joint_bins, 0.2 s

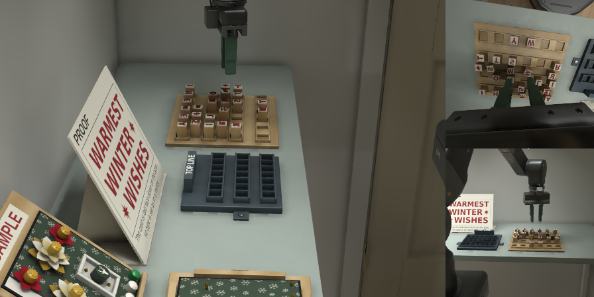R joints 23 47 78 0 54 145, 537 -272 119, 0 0 -100, -21 98 0, 26. Torso joints 485. Base. Camera 501 1077 597, 3 -90 -44, -100 -4 1

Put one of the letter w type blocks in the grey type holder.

132 144 123 128 117 124 61 128 128 128 128
